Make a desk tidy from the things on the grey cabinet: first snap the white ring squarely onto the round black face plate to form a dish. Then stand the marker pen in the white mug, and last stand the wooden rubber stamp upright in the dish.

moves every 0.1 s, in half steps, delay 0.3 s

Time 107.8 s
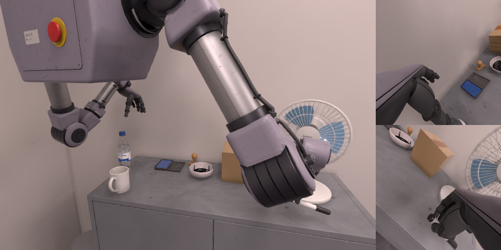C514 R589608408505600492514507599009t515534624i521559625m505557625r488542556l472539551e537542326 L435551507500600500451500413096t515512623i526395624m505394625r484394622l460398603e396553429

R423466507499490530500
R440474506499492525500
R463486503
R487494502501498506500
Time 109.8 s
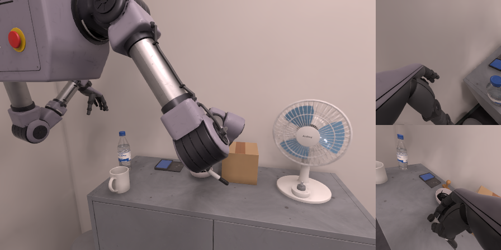C514 R515596446474596487485509598009t515534624i521559625m505557625r488542556l472539551e505539354 L376551524500600500465500406096t515512623i526395624m505394625r484394622l460398603e349553441

B500539519
B500527513
B501515507
hold
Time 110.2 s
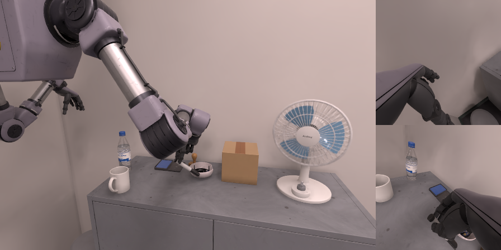C514 R487596464475596485477509597009t515534624i521559625m505557625r488542556l472539551e485539371 L343551530500600500472500404096t515512623i526395624m505394625r484394622l460398603e322553445

hold
hold
hold
hold
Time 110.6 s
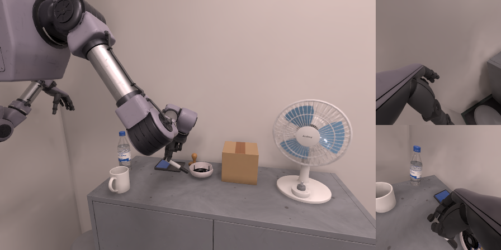C514 R478596469475596484474509596009t515534624i521559625m505557625r488543556l472540551e479539375 L332551531500600500475500403096t515512623i526395624m505394625r484394622l460398603e314553446

hold
R487482497498498505500
R471460496496494513500
R459438494495492521500
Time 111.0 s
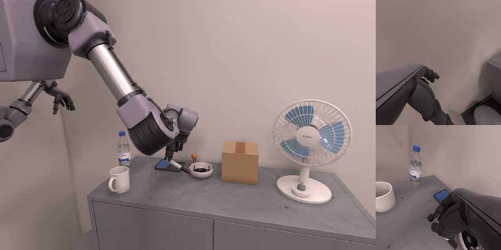C514 R479596469475596484474509596009t515534624i521559625m505557625r488543556l472540551e479539375 L333551531500600500475500403096t515512623i526395624m505394625r484394622l460398603e314553446

R449428492495490525500
R438428489492490529500
R427436488490488530500
R416452489491488531500
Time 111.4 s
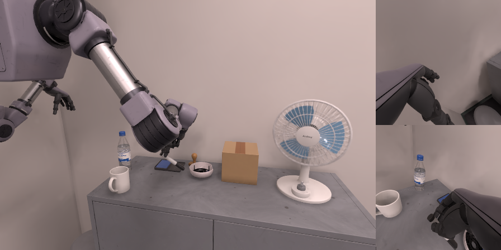C514 R473589468468593481470509595009t515534624i521559625m505557625r488543556l472540551e483536375 L332551531500600500475500403096t515512623i526395624m505394625r484394622l460398603e314553446

R405466485491488531500
R402484482491490531500
R402496482492490529500
R402500484492490529500
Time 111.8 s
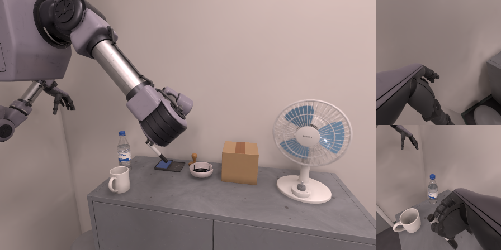C514 R455574465450582472460507591009t515534624i521559625m505557625r488543556l472540551e483536376 L332551531500600500475500403096t515512623i526395624m505394625r484394622l460398603e314553446

R403502486493490526500
R421502486493492521500
R441502489495494516500
R468500494498496510500
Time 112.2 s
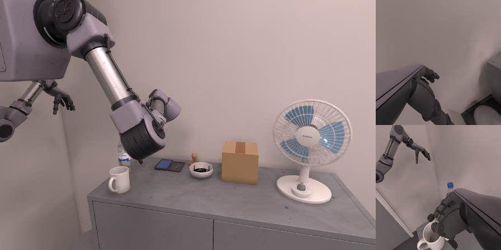C514 R436573461438570464453504588009t515534624i521559625m505557625r488543556l472540551e470544377 L332551531500600500475500403096t515512623i526395624m505394625r484394622l460398603e314553446

hold
hold
hold
hold
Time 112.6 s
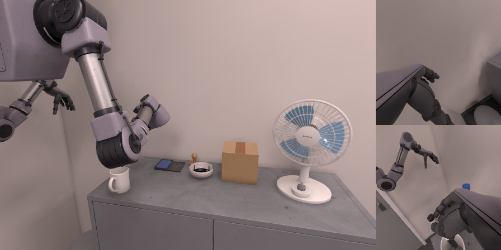C514 R423573459432560459449500586009t515534624i521559625m505557625r488543556l472540551e456550378 L332551531500600500475500403096t515512623i526395624m505394625r484394622l460398603e314553446

hold
hold
R500502500
hold
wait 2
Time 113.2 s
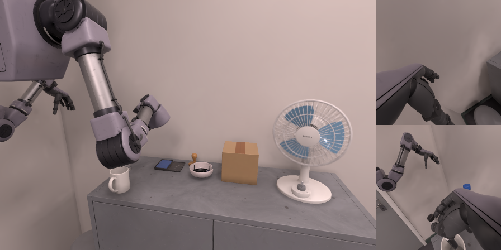C514 R423573459432560459449500586009t515534624i521559625m505557625r488543556l472540551e456550378 L332551531500600500475500403096t515512623i526395624m505394625r484394622l460398603e314553446

R502520508497502504500
R502544513494502505500
R501564511
R500578504498500501500
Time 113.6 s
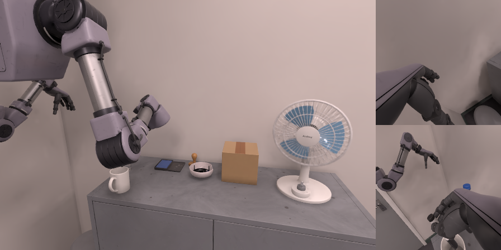C514 R423574459431560459449500586009t515534624i521559625m505557625r488543556l472540551e455550379 L332551531500600500475500403096t515512623i526395624m505394625r484394622l460398603e314553446

R500580500
R499574498
R500558500
R500538500
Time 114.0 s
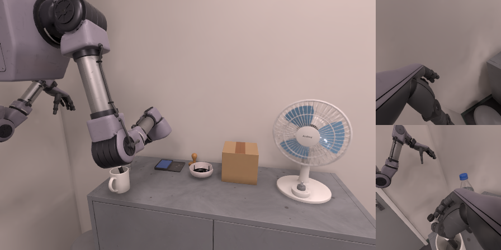C514 R423589460430557458449501586009t515534624i521559625m505557625r488543556l472540551e450553383 L332551531500600500475500403096t515512623i526395624m505394625r484394622l460398603e314553446

R501520502
R500508500
R500500500500500500500
hold
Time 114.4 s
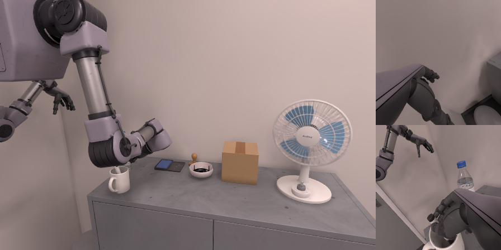C514 R423598460430557458449501586009t515534624i521559625m505557625r488543556l472540551e448553385 L332551531500600500475500403096t515512623i526395624m505394625r484394622l460398603e314553446

Rt502514495i499491497m500493496
Rt501505499i500497499m500498499
Rt500499500i500501500m500501500
hold
Rt500499500i500501500m500502500
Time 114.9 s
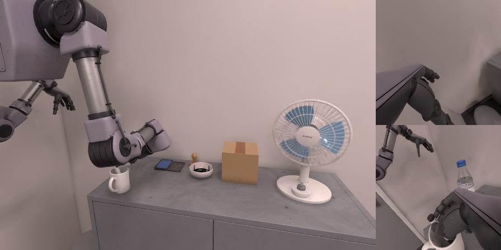C514 R423598460430557458449501586009t515534624i521559625m505557625r488543556l472540551e447553386 L332551531500600500475500403096t515512623i526395624m505394625r484394622l460398603e314553446

Rt500499500i500501500m500502500
Rt500497500i500503500m500504500
Rt500494500i501506500m500508500r500499503l500499502
Rt500491500i501509500m500511500r500498506l500499504
Rt500491500i501509500m500511500r500497507l500499504
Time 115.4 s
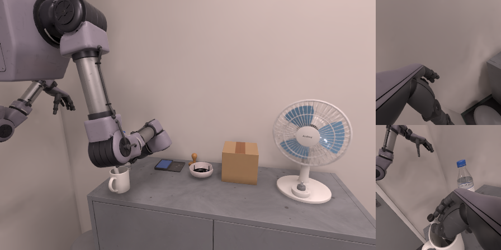C514 R423598460430557458449501586013t515532624i522561626m505558625r488543556l472540551e447553386 L332551531500600500475500403096t515512623i526395624m505394625r484394622l460398603e314553446

Rt500495500r500499506l500499505
Rl500499504
Rr500500503l500499504
hold
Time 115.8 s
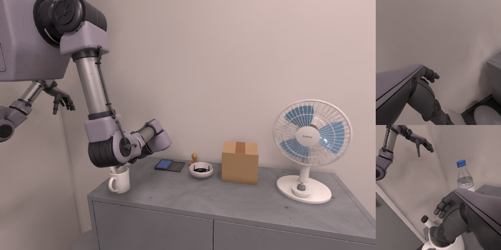C514 R423598460430557458449501586031t515524624i522569626m505569625r489541561l473539554e447553386 L332551531500600500475500403096t515512623i526395624m505394625r484394622l460398603e314553446

R503498501t500499500i500501500m500501500
R510484506t500498500i500502500m500502500
R520466512m500501500
R526454516t500496500i500504500m500504500
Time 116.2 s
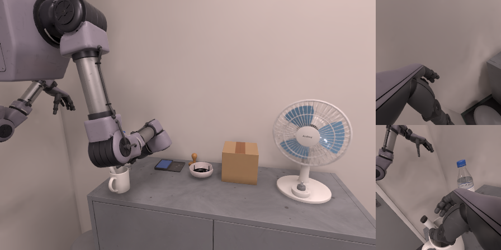C514 R423598460430557458449501586036t515521624i523572626m505573625r489540566l473538559e447553386 L332551531500600500475500403096t515512623i526395624m505394625r484394622l460398603e314553446

R528452515t500498500i500501500m500501500
R526454516t500496500i500504500m500504500
R522460513t500496500i500503500m500503500
R513476509i500503500
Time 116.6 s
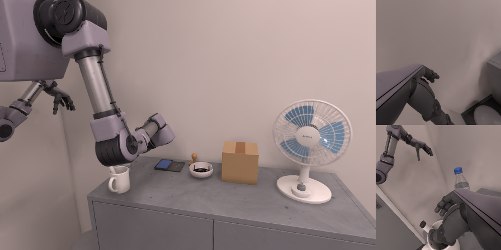C514 R427591463430557458449501586042t515519624i523575626m505575625r489540566l473538559e452553386 L332551531500600500475500403096t515512623i526395624m505394625r484394622l460398603e314553446

hold
Ri500501500
hold
R504500503501502497500
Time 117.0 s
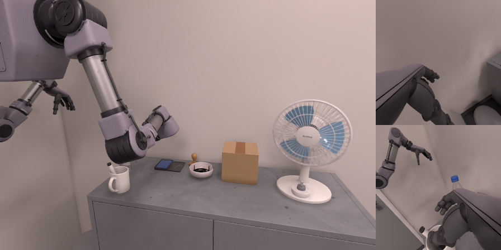C514 R431584465430557458449502586049t515515624i523578626m505579625r489540566l473538559e459551387 L332551531500600500475500403096t515512623i526395624m505394625r484394622l460398603e314553446

R527504518502508490500
R556508535502514481500
R576512549504518473500
R583512554505522470500
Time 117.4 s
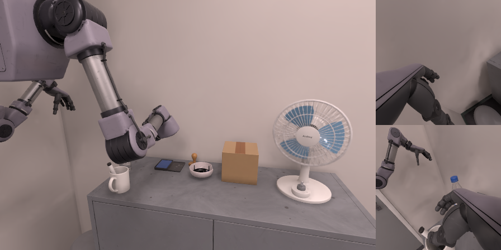C514 R432585466430558459450502587049t515514624i523579626m505579625r489540566l473538559e459551387 L332551531500600500475500403096t515512623i526395624m505394625r484394622l460398603e314553446

R583514554504524469500
R582514553504524469500
R581514553506522468500
R581514553506522468500
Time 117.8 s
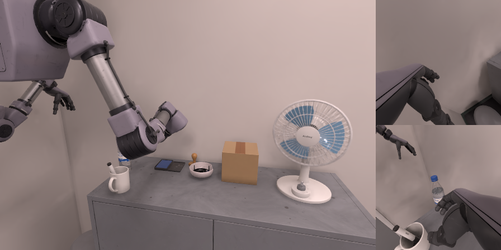C514 R450588478439574471466508594050t515514624i523579626m505579625r489540566l473538559e467548392 L332551531500600500475500403096t515512623i526395624m505394625r484394622l460398603e314553446

R582514555505524466500
R580514556505524466500
R579514554506522468500
R579514554506524468500
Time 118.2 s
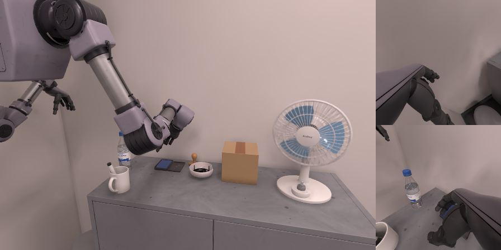C514 R466591488451585482482510598050t515514624i523579626m505579625r489540566l473538559e469548396 L332551531500600500475500403096t515512623i526395624m505394625r484394622l460398603e314553446

R579516554503524467500
R579516554503524467500
R580516556505522466500
R580516556506522468500
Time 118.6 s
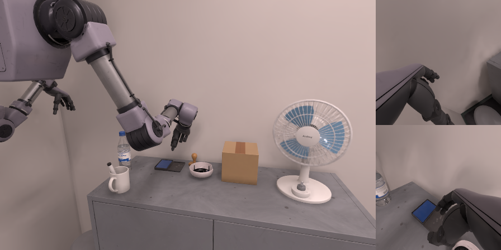C514 R484594500470595492501509600050t515514624i523579626m505579625r489540566l473538559e468548404 L332551531500600500475500403096t515512623i526395624m505394625r484394622l460398603e314553446

R572516553505520470500
R561512545503518474500
R537508529503512483500
R512504510
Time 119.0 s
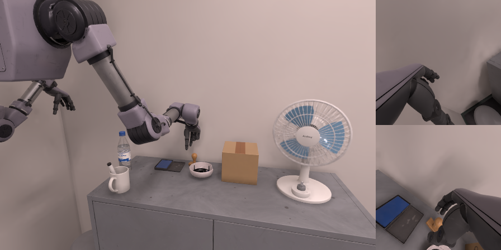C514 R503598513492600499520503598050t515514624i523579626m505579625r489540566l473538559e465547419 L332551531500600500475500403096t515512623i526395624m505394625r484394622l460398603e314553446

hold
hold
hold
hold
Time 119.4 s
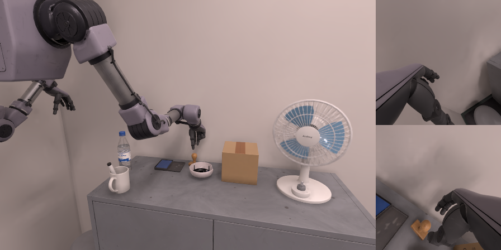C514 R509599516500600500525500597050t515514624i523579626m505579625r489540566l473538559e464546423 L332551531500600500475500403096t515512623i526395624m505394625r484394622l460398603e314553446

R499520503t500501500i500499500
R498540505m500499500
R496556506500498500500t500505500i500497500m500498500r500500499
R497560504t500501500i500499500m500499500r500500499
R498554501r500500501
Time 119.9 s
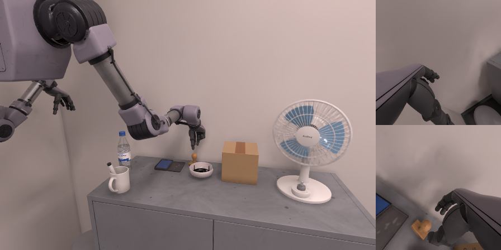C514 R508600517500600500525500597049t515514624i523579626m505579625r489540566l473538559e464546423 L332551531500600500475500403096t515512623i526395624m505394625r484394622l460398603e314553446

R498540501r500500501
R501520502
hold
hold
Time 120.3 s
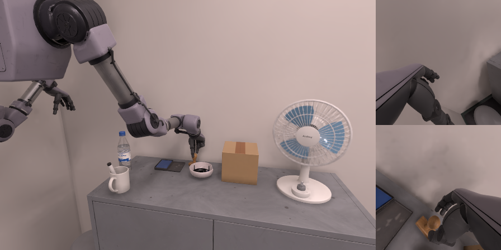C514 R508612518500600500524500597046t515517624i523577626m505578625r489540566l473538559e462545427 L332551531500600500475500403096t515512623i526395624m505394625r484394622l460398603e314553446

Rt500502500i500498500m500499500
Rt500505500i499495500m500495500
Ri499495500
Rt500505500i499494500m500495500
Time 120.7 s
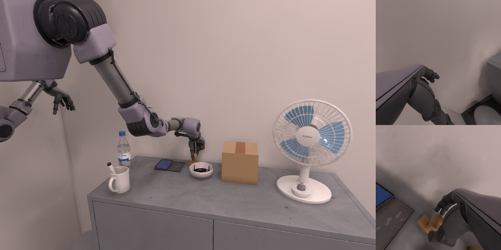C514 R508615518500600500524500597046t515516624i523577626m505578625r489540566l473538559e462545428 L332551531500600500475500403096t515512623i526395624m505394625r484394622l460398603e314553446

Rt500504500i499494500m500495500
Rt500504500i499494500
Rt500504500i499494500m500495500
Rt500504500i499494500m500495500
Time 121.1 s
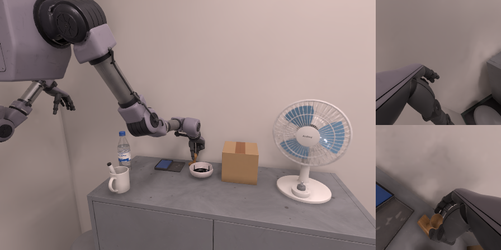C514 R508615518500600500524500597035t515521624i523571626m505572625r489540566l473538559e462545428 L332551531500600500475500403096t515512623i526395624m505394625r484394622l460398603e314553446

Rt500504500i500496500
Rt500499500i500499499m500495500
Rm500495500
Rt501509498i499493498m500497499r500500499
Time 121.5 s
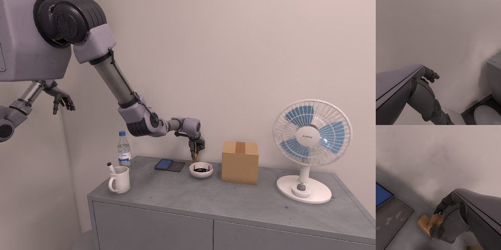C514 R508615518500600500524500597026t515524625i522565626m505566625r489540566l473538559e462545428 L332551531500600500475500403096t515512623i526395624m505394625r484394622l460398603e314553446

Rt502519496i499490498m500496498r500500497l500500497
Rt502520495
R500500500t502517496i499490498m500495498r500500497
Ri499489497m500494497r500500497l500500498
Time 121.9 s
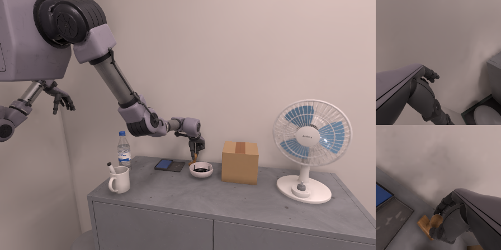C514 R508615518500600500524500597025t515524624i522564625m505563625r489540566l473538559e462545428 L332551531500600500475500403096t515512623i526395624m505394625r484394622l460398603e314553446

Rt501515496r500500497l500500498
Rr500500497l500500498
hold
R500496500t502515496r500501497l500501498
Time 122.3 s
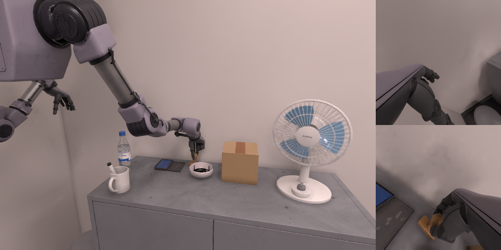C514 R508615518500600500524500597022t515526624i522564626m505564625r489540562l473538556e462545428 L332551531500600500475500403096t515512623i526395624m505394625r484394622l460398603e314553446

R500474500500502500500
R500452500500506500500
R501448497500518500500m500494498r500501498l500501498
R501458493500530500500t503516496
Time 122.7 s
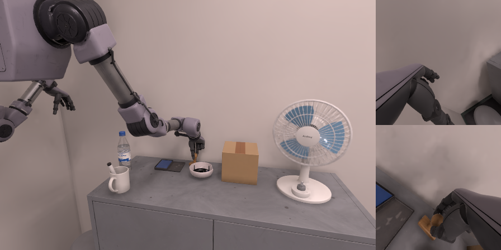C514 R508613518500600500525500597022t514526624i522564626m505564625r488541558l473539553e462545427 L332551531500600500475500403096t515512623i526395624m505394625r484394622l460398603e314553446

R500468491500538500500t503518495i499488496m500493497
R502472490500540500500t503520494i499487496m500492497r500501499l500501499
R504476489500540500500t503521494i499486496m500491497
R504482485500540500500
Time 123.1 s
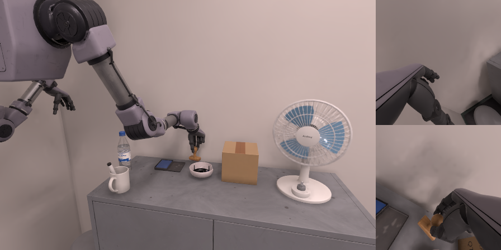C514 R508604517500600500539500592022t514526624i522564626m505564625r488542556l472540551e460547424 L332551531500600500475500403096t515512623i526395624m505394625r484394622l460398603e314553446

R504488482499540498500i499486495
R506490477499540498500
R505496475500540500500
R506500472500540500500
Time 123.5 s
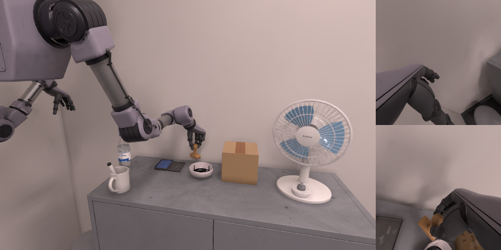C514 R509600514500600500564500577022t515527624i522563626m505564625r488543556l472540551e457549423 L332551531500600500475500403096t515512623i526395624m505394625r484394622l460398603e314553446

R506500472500540500500
R506498472500540500500
R507500474500540500500
R507500474498540501500
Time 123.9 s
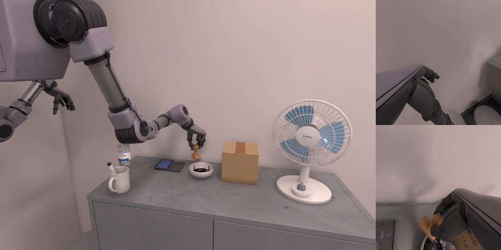C514 R510599508500600500584500555022t515526624i522563626m505563625r488543556l472540551e453550422 L332551531500600500475500403096t515512623i526395624m505394625r484394622l460398603e314553446

R507500474498540501500
R509500473500540500500
R508500471499538498500
R507500470499538498500
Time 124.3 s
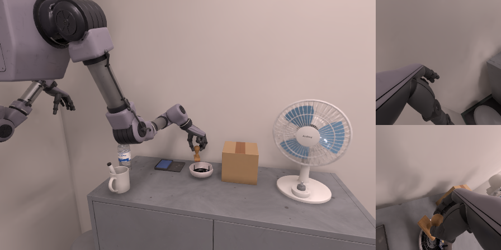C514 R511599503500600500596500528022t515526624i522563626m505563625r488543556l472540551e452550422 L332551531500600500475500403096t515512623i526395624m505394625r484394622l460398603e314553446

R506500472500540500500
R506500472500540500500
R506500477498534501500
R505500479498528501500
